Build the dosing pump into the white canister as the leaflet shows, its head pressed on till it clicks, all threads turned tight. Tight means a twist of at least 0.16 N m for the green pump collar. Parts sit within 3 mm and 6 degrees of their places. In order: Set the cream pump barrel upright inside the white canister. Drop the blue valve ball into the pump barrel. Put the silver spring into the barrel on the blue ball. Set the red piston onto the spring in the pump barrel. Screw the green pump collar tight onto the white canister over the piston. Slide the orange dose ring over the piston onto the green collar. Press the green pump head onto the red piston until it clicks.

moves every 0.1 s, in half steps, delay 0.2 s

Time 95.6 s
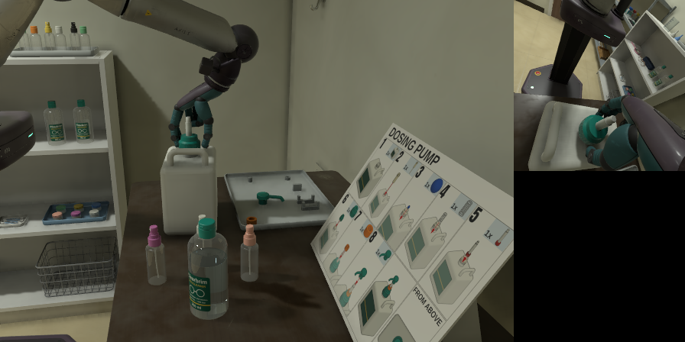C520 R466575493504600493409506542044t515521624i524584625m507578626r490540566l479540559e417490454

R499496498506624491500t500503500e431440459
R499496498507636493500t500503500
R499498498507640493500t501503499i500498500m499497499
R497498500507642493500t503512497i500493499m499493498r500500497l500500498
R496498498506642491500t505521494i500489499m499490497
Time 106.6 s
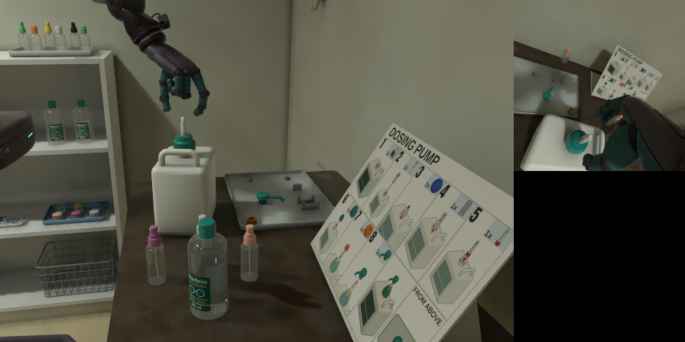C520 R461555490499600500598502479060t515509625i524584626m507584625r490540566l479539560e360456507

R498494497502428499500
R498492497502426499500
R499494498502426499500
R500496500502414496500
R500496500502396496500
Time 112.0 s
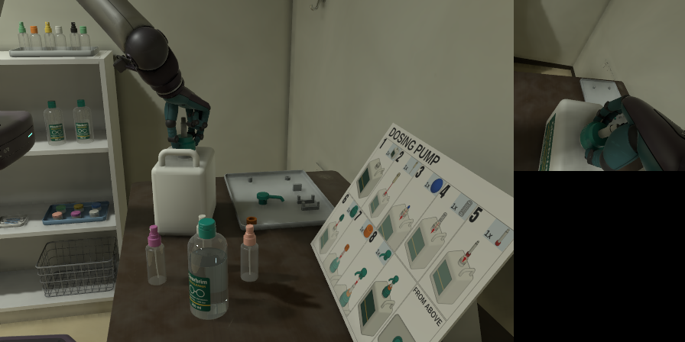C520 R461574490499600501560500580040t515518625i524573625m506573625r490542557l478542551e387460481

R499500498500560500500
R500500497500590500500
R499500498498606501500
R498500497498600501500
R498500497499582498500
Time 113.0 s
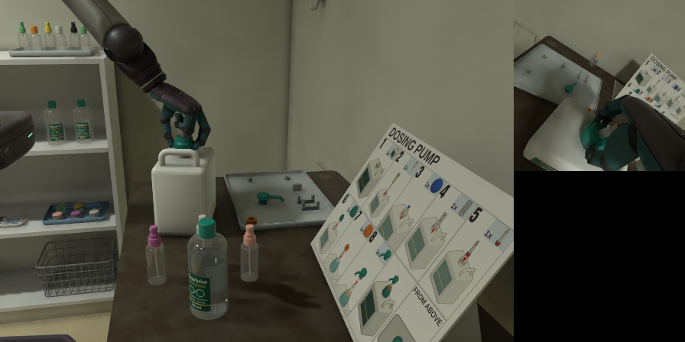C520 R461574490499600501600501492040t515518624i524573625m506573625r490543556l478542551e375459503

R500500497497574500500e469610694
R499500498497580500500e472628680
R498500497497594500500e480650667
R499500496498606501500
R499500496498622501500
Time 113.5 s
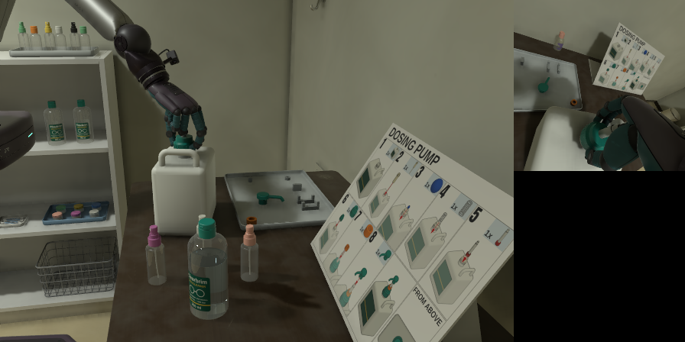C520 R461574490500600501584501445040t515518624i524572625m506573625r490543556l478542551e370479539

R498500497497636502500
R498502497497644502500
R498502497497650502500
R496502498500650503500e621588477
R496502498500650503500
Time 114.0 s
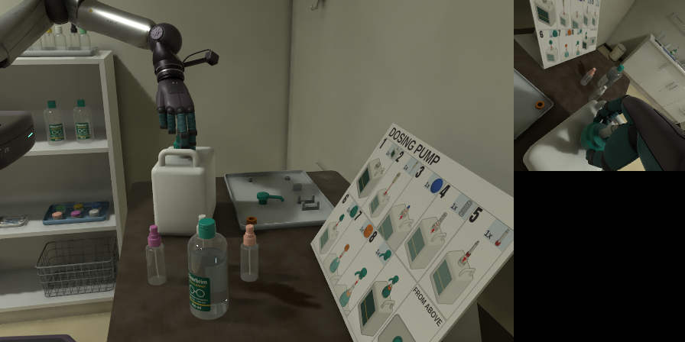C520 R461574490501600501512501401040t513518624i523572625m506573625r490543556l478542551e379510556

R496502498501618504500
R496502498501574504500t506526494
hold
hold
hold
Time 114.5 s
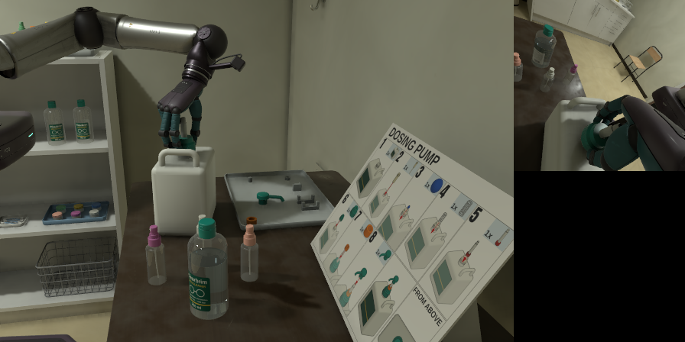C520 R461574490501600499436500423040t513518624i523572625m506573625r490543556l478542551e396518549

hold
R498500497501498502500t504524494i499489497m500490497
R498500497501492502500t502511498i499495499m500495499
R498500497501484502500t500499500i500501500m500501500
R498500497500472500500t500497500i500502500m500503500e479502515
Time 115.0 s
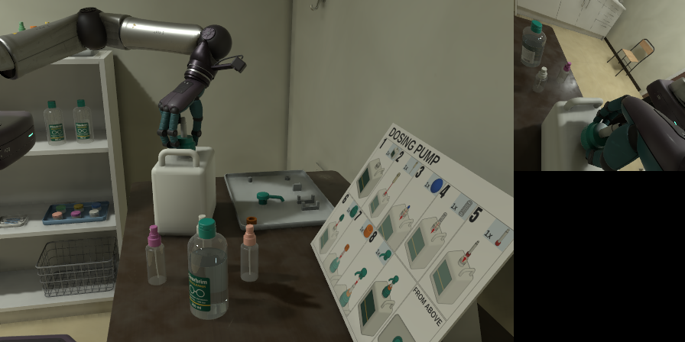C520 R461574490500600500434500424040t514518624i524573625m506573625r490543556l478542551e396518549

R500502497500440500500t500496500i500504500m500505500
R499500498502406499500t500495500i500507500m500507500r500498502l500499501
R499498498502380499500m500505500r500498506l500500503e396460540
R497496500500366500500t501499500r500500505l500499504
R499496498499362498500t501501500m501500500r500500503
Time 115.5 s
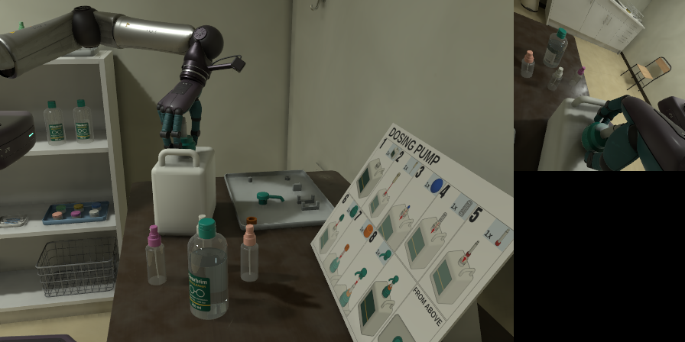C520 R461575490500600501466501406052t514512624i523579625m506580625r490541557l478541552e386514554

R499496498498362497500r500500502l501498504
R497498500498368497500r500500502
R496498498498376497500r500500502l501499503
R496500498498388497500r500500502
R496498498499402498500r500500502
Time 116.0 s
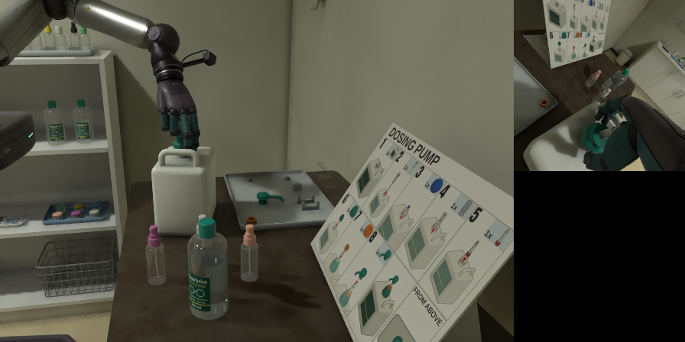C520 R462574490499600502555502417054t515512624i523581625m507581625r490541563l479539558e370490548

R497498500499410498500l500500501
R498496501500418497500r500499501e523382306
R498492501501430494500r500499501
R500490500501444494500
R498492501500454497500
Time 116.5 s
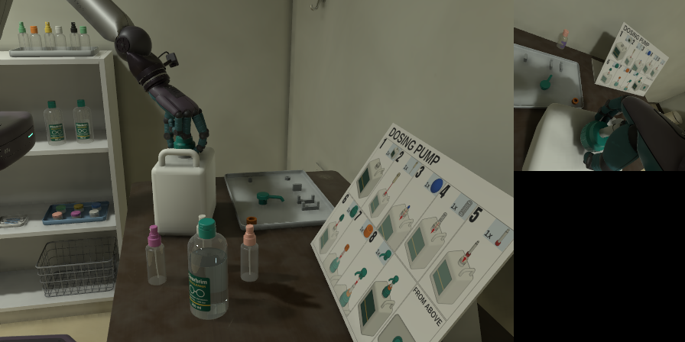C520 R461576490498600501595502468054t515512624i523581625m507581625r490540566l479539560e374462513

R500492500500458497500
R500494500502458499500
R499494498502458499500
R499494498502458499500
R497494500502456499500
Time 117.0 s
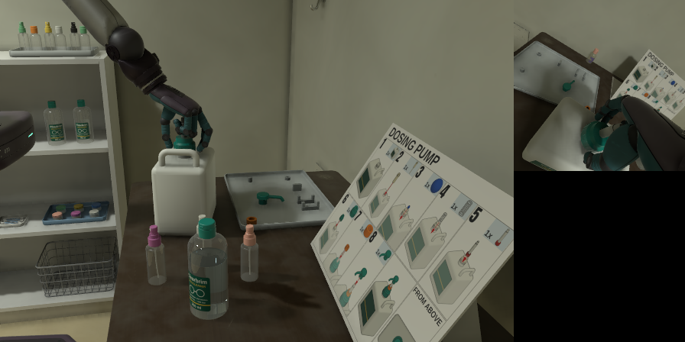C520 R461575490499600500600501501054t515512624i523581625m507581625r490540566l479539560e377456487

R498494501502454499500
R500494500502450499500e510508411
R500494500502450499500
R500496500503448498500
R498496501502428499500
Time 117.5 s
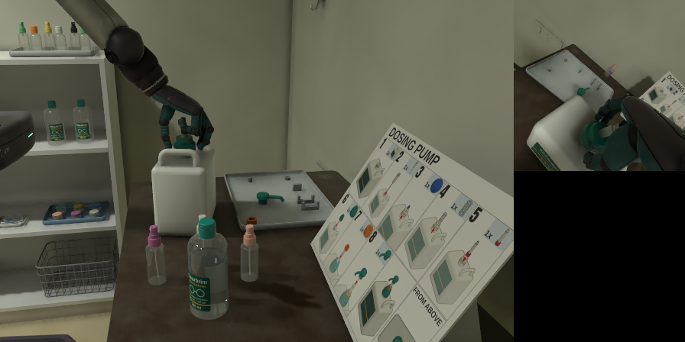C520 R461575490499600499595501532054t515512624i523581625m507581625r490540566l479539560e379457468

R498498501502402499500
R497498500502378499500
R498498497503366498500
R497498495502362499500
R495500496502362499500e585568464
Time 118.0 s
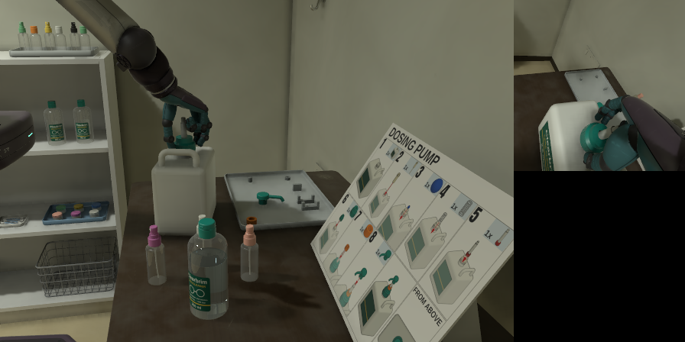C520 R461574491500600499559501581054t515512624i523581625m507581625r490540566l479539560e386464453

R495500496500362500500
R495502496501362502500
R495502496498362501500
R496502498498360501500
R496500498498360501500
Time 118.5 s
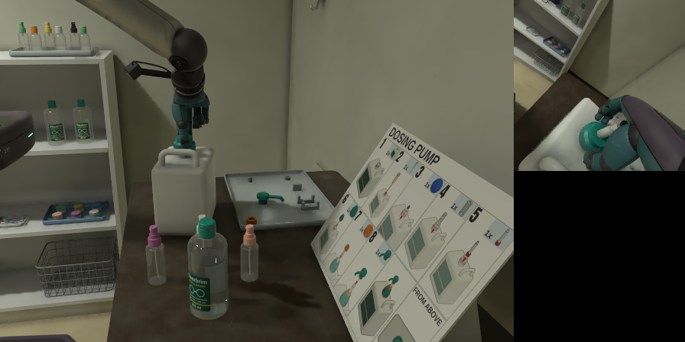C520 R461574490501600501467499595054t515512624i523581625m507581625r490540566l479539560e403477448

R497500500498364501500
R497500500498396501500
R498500501497438502500
hold
R497500500498490501500
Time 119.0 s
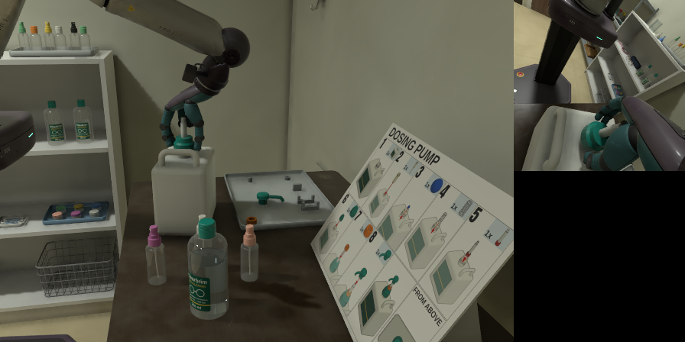C520 R461574490500600501407500536054t515512624i523581625m507581625r490540566l479539560e414486454

R497500500
hold
Rt500504500i500496500m500496500
R500500500499502498500t500505500i500495500m500495500
R499500498499506498500t500505500i500495500m500495500
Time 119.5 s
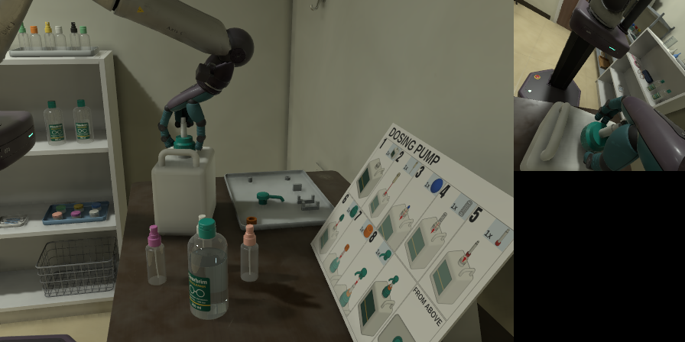C520 R461574490499600501404499529052t515513624i523580625m507580625r490540566l479539560e415487455

R497500500500508500500t500504500i500495500m500495500
R497500500500512500500t500504500i500495500m500495500
R497500500500522500500t500501500i500499500m500499500
R499500498500538500500t501511498i500496499m500496498r500500498l500500499
R500500500500570500500t502521495i499492498m499491497r500500497l501500497
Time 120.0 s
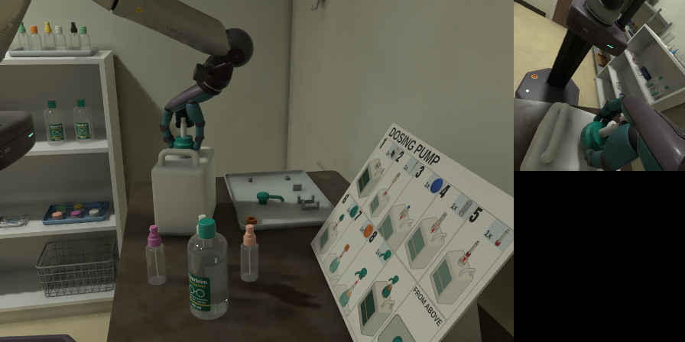C520 R461575490500600500406500535043t515516625i524574626m507575626r490540566l479539560e414486455

R500498500500604500500t502525494i499489498m499489497r500500497
R498498501500630500500r500500497l501501497
R498498501501642502500t502524495i498487498m500488497r500500497e421436473
R500498500501646502500t502525494r500500497l500500498
R500498500501648502500r500500497l500500498
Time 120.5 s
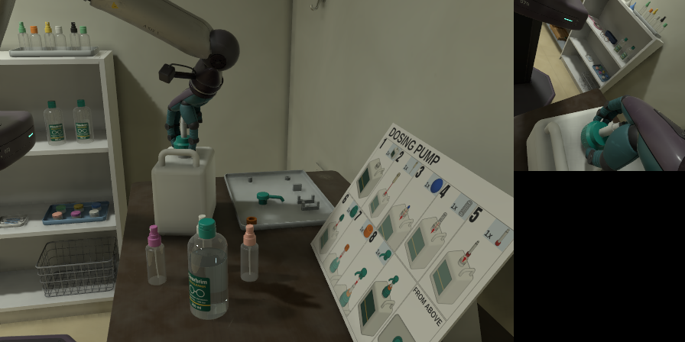C520 R461575490500600500450500586040t515518624i524573625m506573625r490540561l479540556e405479449

R502498499500648500500
R502498499500646500500i499489498r500501497l500501498
R500498497499624498500
R499498498499594498500
R499498498499570498500r500501499l500501499
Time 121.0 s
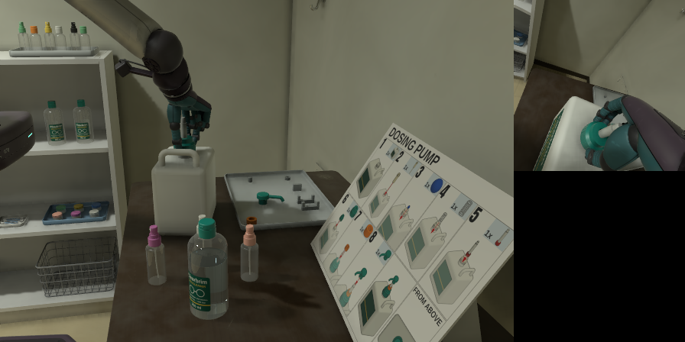C520 R461575490499600500545500589040t515518624i524573625m506573625r490541557l479540553e388465452

R499498498499556498500
R499498498500550500500
R499498498500548500500t503526494r499501499l500501499
R499498498500550500500
R499498498499552498500
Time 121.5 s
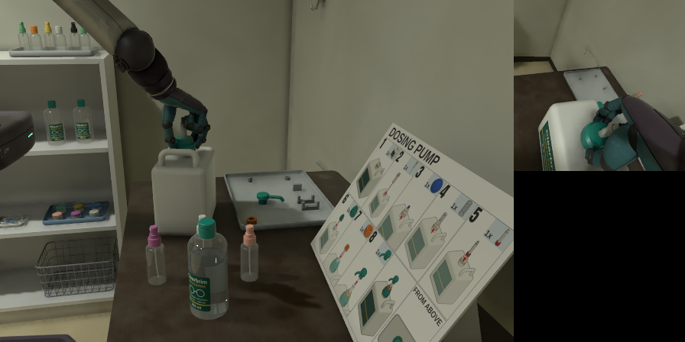C520 R461575490499600501578500562040t515518624i524573626m506573625r490542556l478542551e382460458

R499500498497554500500
R499500498498556501500
R499500498498556501500
R499500498500554500500
R499500498499548498500
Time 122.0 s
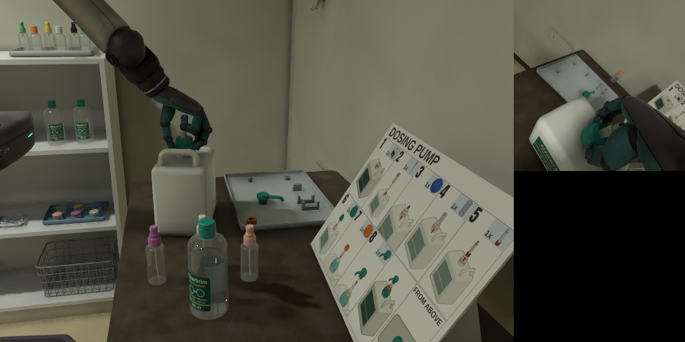C520 R461575490499600500596501529040t515518624i524573626m506573625r490542556l478542551e379457470

R499502498499544498500
R499500498500542500500e490504603
R499500498498542501500
R499502498498540501500
R499500498497540500500e486522618
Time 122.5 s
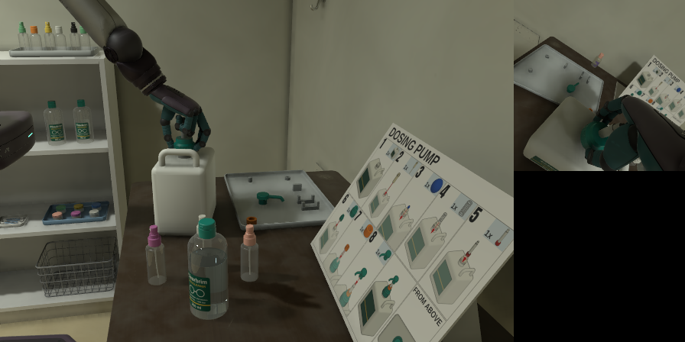C520 R461575490500600501600501497040t515518624i524573626m506573625r490542556l478542551e377456490

R499502498497544500500
R499502498498556501500e478552648
R500500497498566501500
R500500497498574501500e475592671
R499500496497586500500
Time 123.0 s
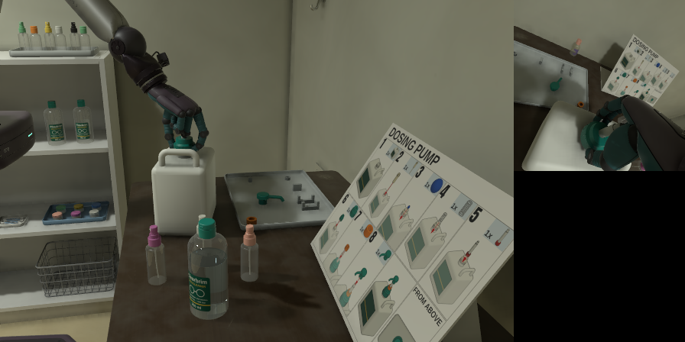C520 R461575490499600501593501464040t515518624i524573626m506573625r490542556l478542551e373463516

R499500496497602500500
R499500496497618500500
R499500498498632501500
R499502498498640501500
R498502497500646503500
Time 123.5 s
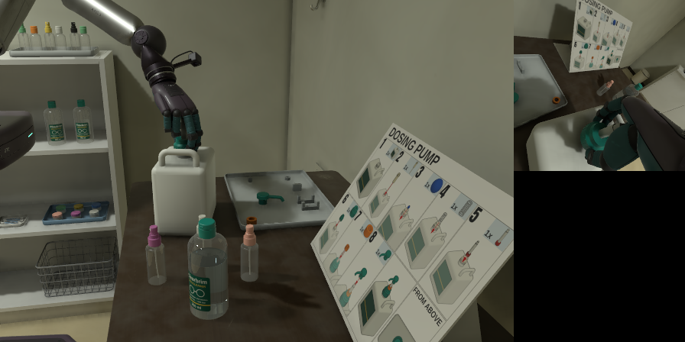C520 R461575490500600501547501412040t514518624i524572626m506573625r490542556l478542551e372492549

R498502497498648504500
R498504497498650504500t506526494i498489497r500501500
R498502497499636506500e618556455
R497502495501594504500
R497502495502552503500
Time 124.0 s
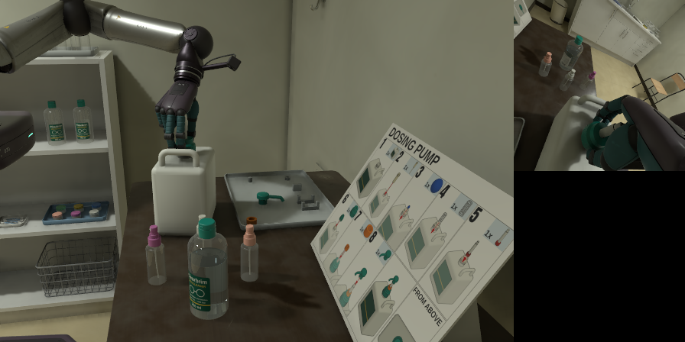C520 R461575490501600500451500413040t514519624i524573625m506574625r490543556l478542551e391512550

hold
hold
hold
hold
R498502497501498502500t503517497i499492499m500492498
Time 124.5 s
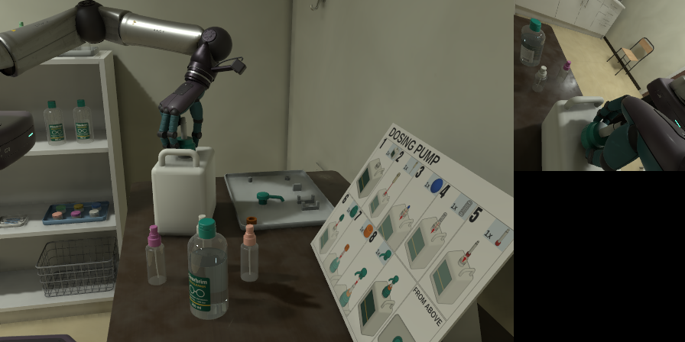C520 R461575490501600500433500426040t515519624i524573625m506574625r490543556l478542551e397514547

R498502497501494502500t501504500i500498500m500498500
R498502497501484502500t500498500i500502500m500501500
R499502496501472502500t500497500i500503500m500504500
R499502496501442502500t500494500i500506500m500507500r500500501l500499501
R499500496500410500500i500506500m500507500r500498504l501498503e424476535
R497498500500384500500t500497500i500504500m500503500r500499503l501498506
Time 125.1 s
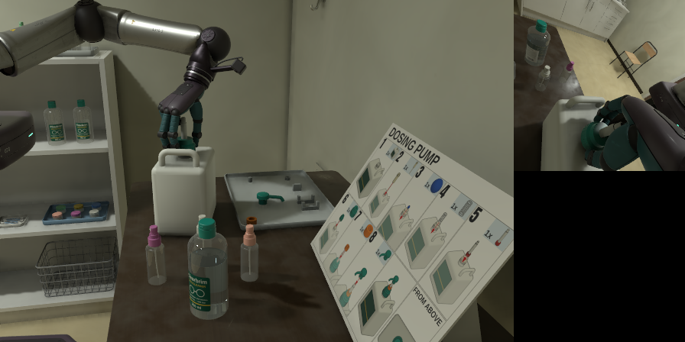C520 R461575490500600500441500419046t515515625i524576625m506577625r490543556l478542551e394512549

R497498500499374498500t500500499i500501500r500498506l500499503
R496498498499370498500t500501500l500500502
R498498497499368498500r500500504l500500502
R498498497499368498500r500500502
R496500498497368500500r500500502
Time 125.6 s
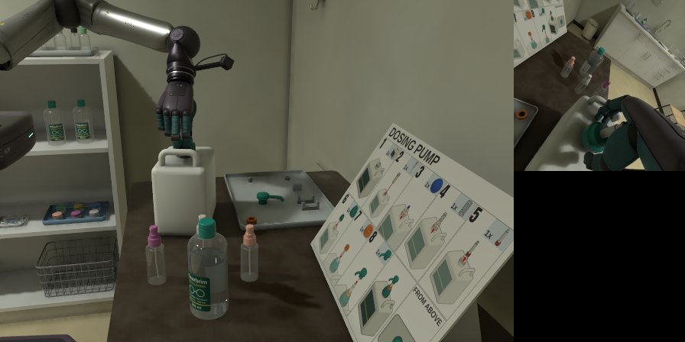C520 R461575490500600502516502401054t515512624i524581625m506581626r490540563l478540556e375499552

R496500498499374498500r500500502l501500501
R496500501499380498500
R498496501499398496500r500500501l500500501
R498494501499422496500e518406332
R500492503501442494500l500499501
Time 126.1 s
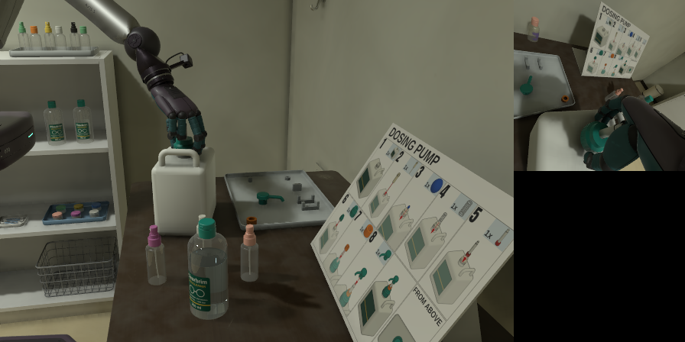C520 R461577490497600501586503449053t515513625i524581625m506581626r490540566l479540558e373467523

R498494501500452497500
R499494498502456499500
R499494498502458499500
R499494498502458499500e512482386
R499494498500458497500
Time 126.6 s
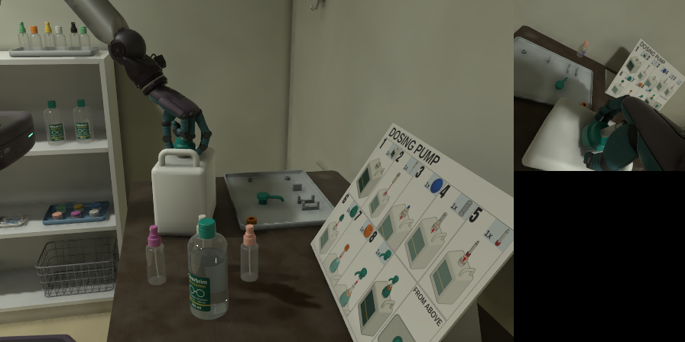C520 R461576490499600500599501487053t515513625i524581625m506581626r490540566l478539559e377458496

R499494498502458499500
R499494498502458499500
R500494500502460499500e508504405
R498494501502460499500e508506418
R498496501502456499500e508510428
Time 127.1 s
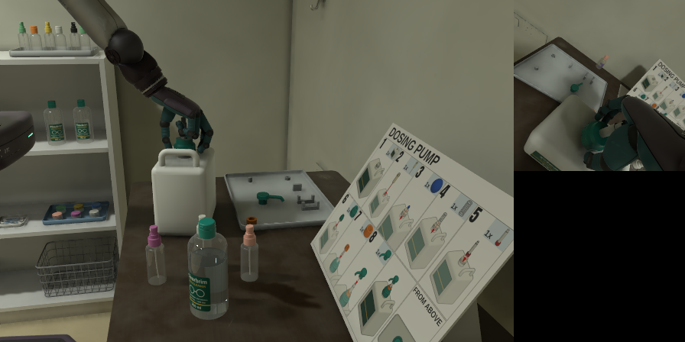C520 R461576490499600500599501516053t515513625i524581625m506581626r490540566l478539559e379457475

R498496501502438499500
R500496500503416498500
R499496498503422498500e522526420
R499496496503446498500
hold
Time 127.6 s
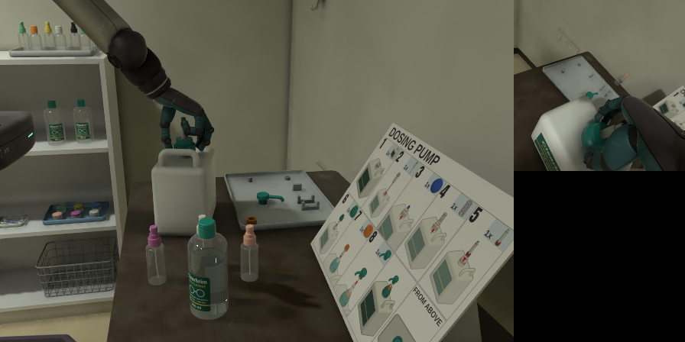C520 R461576490499600500584501554053t515513625i524581625m506581626r490540566l478539559e382460459

hold
R497500500
hold
Rt500501500i500499500m500499500
R497500500500502500500t500505500i500495500m500495500
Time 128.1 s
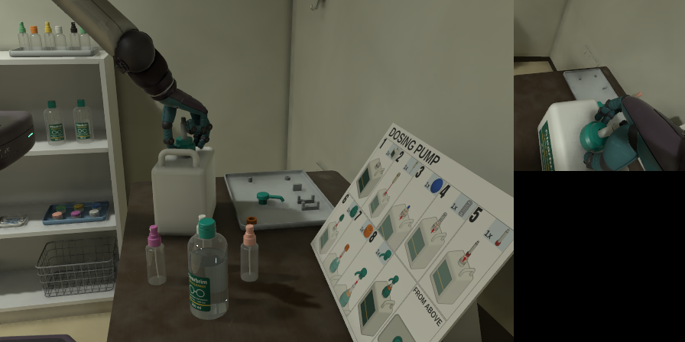C520 R461575490500600501574500567053t515513625i524581625m506581626r490540566l478539559e383461456

R497500500500506500500
R497498500500508500500t500505500i500495500m500495500
R497498500500510500500t500499500i500495500m500495500
R500498500500520500500i500495500m500495500
R500500500500534500500i500499500m500498500
R499500498500546500500t501511498i499495499m500496498r500500499l501500499
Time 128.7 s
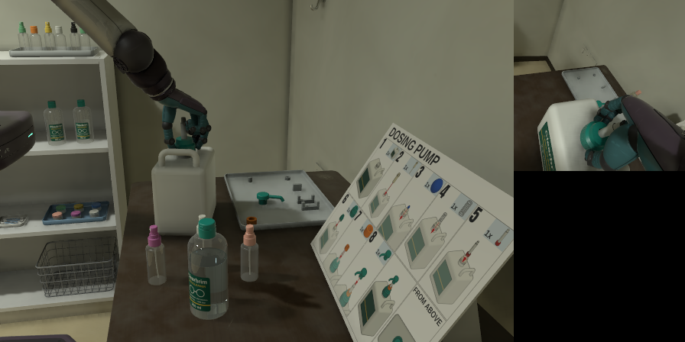C520 R461575490500600501577500564044t514515625i524574626m506574626r490540566l478539559e382461457

R496500498498554501500t502521496i499492498m500492497r500500497l501500497
R496500498498556501500t503527494i499488497m500489496
R497500500498558501500r500500497l501500497
R497500500500556500500i498487497m500488496r500500497
R497500500499552498500r500500497l501501498
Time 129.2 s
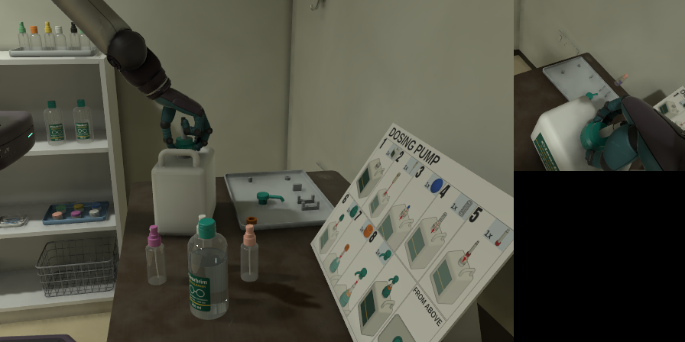C520 R461576490499600500593501536040t514518624i524573625m506573625r490540563l479539557e380457468

R497498500499546498500r500500497l500500498
R499500498499542498500e489500604
R499500498500542500500r500501497l500500498e488506610
R499500498498542501500
R499500498498542501500e484522625
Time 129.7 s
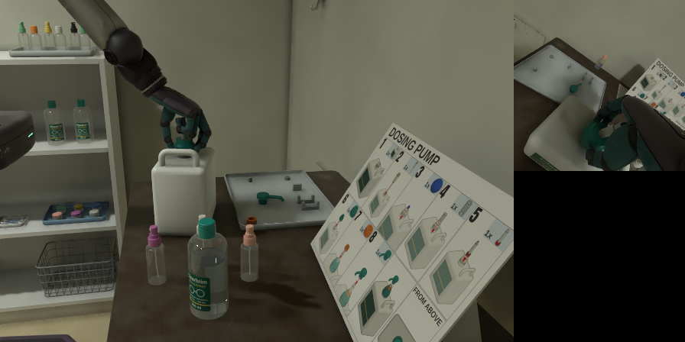C520 R461576490500600501600500502040t514517624i523573625m506572625r490540559l479539553e378456488

R497500500497548500500m499488497r500501498l500501499
R499500498497554500500e477548650
R499498498497558500500
R499498498497556500500r499502499l500501499
R499498498499540498500
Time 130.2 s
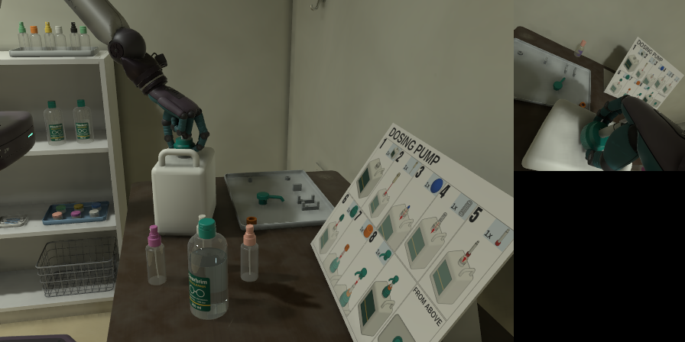C520 R461576490499600501595501470040t514517624i523573625m505572625r490541556l478541551e374463515

hold
R499498498
hold
hold
hold
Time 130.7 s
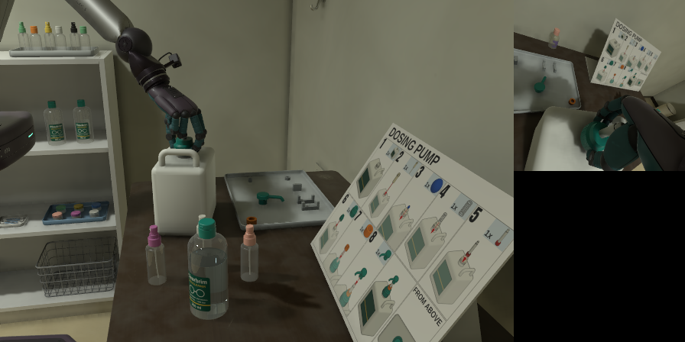C520 R461576490500600501587500451040t513517624i523572625m505572625r490543556l478541551e372470527

R499498498500518500500e497526537
R499498498500536500500t506526494
R499498498498550501500
R499498498500554500500
R498498497500556500500
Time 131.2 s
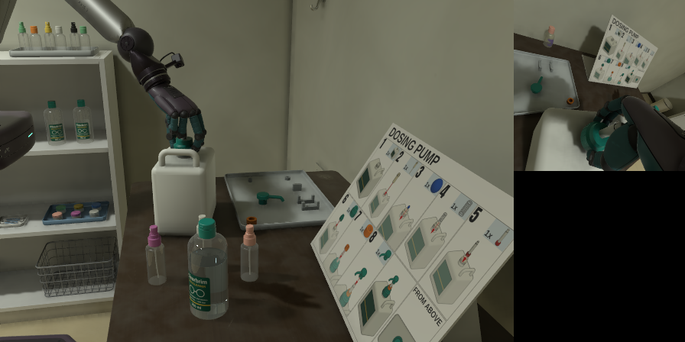C520 R461576490500600501581500441040t512517624i524572625m505573625r490543556l478541551e371476536

R497498495500556500500t510526494
R498498497500488500500
hold
Rt514526495
hold
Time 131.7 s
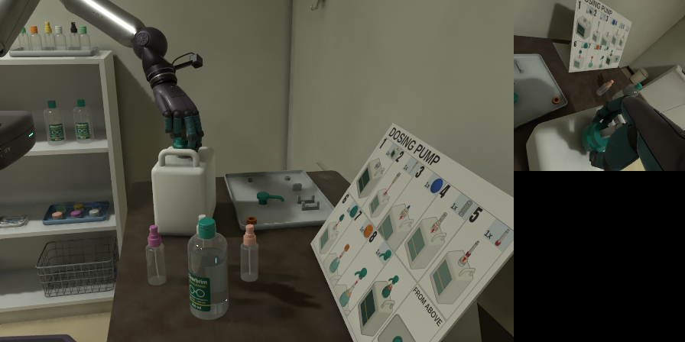C520 R461576490500600500567501426039t509518624i524572625m506573625r490543556l478541551e370482542

hold
R500498500500508500500
R500498500500516500500
R500498500500524500500
R499498498500524500500
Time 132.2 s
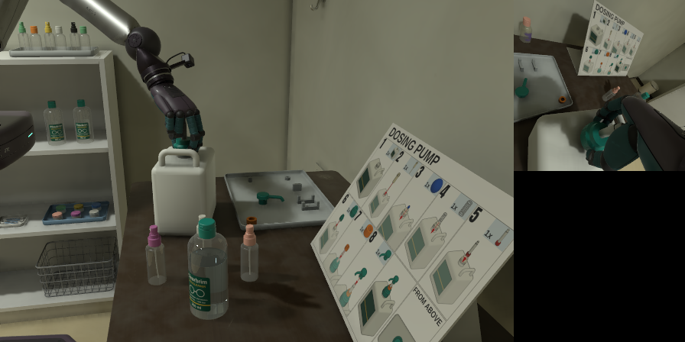C520 R461576490500600500572501430040t513517624i524572625m505572625r490543556l478541551e370481541

R499498498500520500500
Rt513526494
hold
Rt515526494
hold
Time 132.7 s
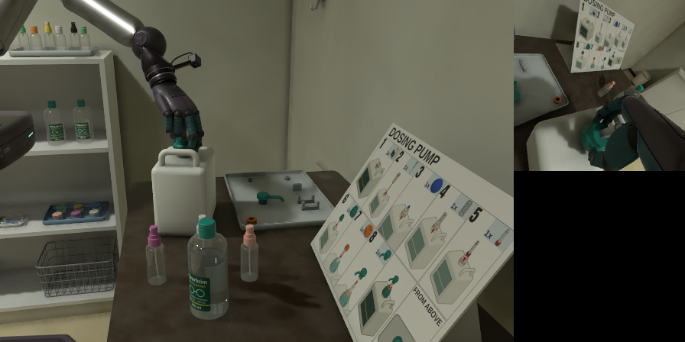C520 R461576490500600500563501423039t510518624i525572625m506573625r490543556l478541551e370486545

hold
Rt516526493i497488497
hold
R498500497
hold
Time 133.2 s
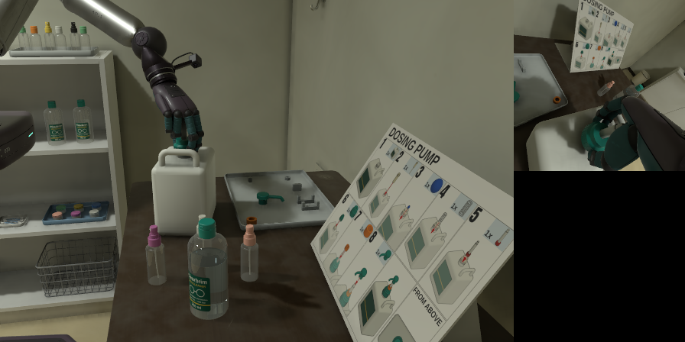C520 R461576490499600500563501423039t511518624i524572625m506573625r490543556l478541551e370486545

hold
R499498496t512520496i498491498m500490497
Rt504507499i499497499m500497499
R498496497t500499500i500501500m500501500
R498492497t500497500i500503500m500503500
R498476497t500496500i500505500m500505500
R499456498t502491500i499513500m500511500r500498504l500499503
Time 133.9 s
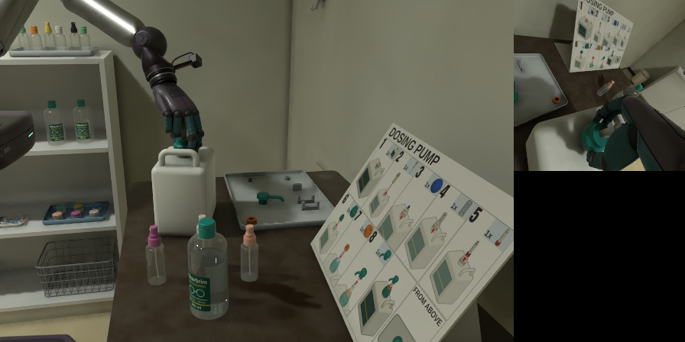C520 R461575490499600500563501422044t512515624i525574625m506574625r490543556l478541551e370486545

R499424498t503493500i499510500r500499504
R506402501498498501500t502497500r500498507l501498506
R538404505493496507500t501500500r500500504l501499503
R575428508488492514500t501501500r500500503
R607470512482490520500r500500502l500500502
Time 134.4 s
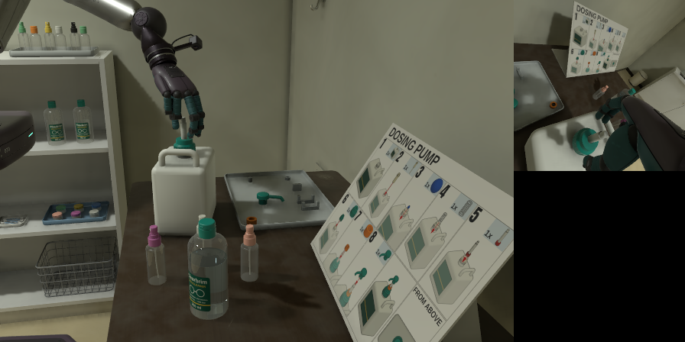C520 R463561490499600499563500422062t514508624i524585625m506585625r490541562l478539556e367482543

R623510513482490523500r500500502
R624544512482490523500r500500502e631586497
R616570508481490521500l501500502
R604592504481488521500r500499501
R589608500480488520500
